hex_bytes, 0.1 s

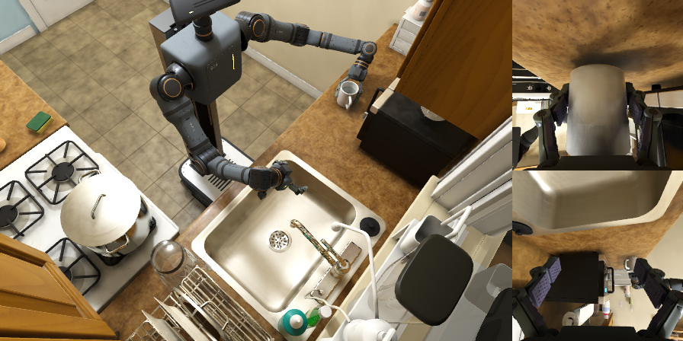R 150 1069 536, 57 72 39, -57 0 82, 106. L 427 1203 1015, -38 61 -69, 87 0 -49, 75. Camera 2156, 1 89 46, 100 -1 0

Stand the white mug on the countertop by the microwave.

800800800800800800000800800800800800800624
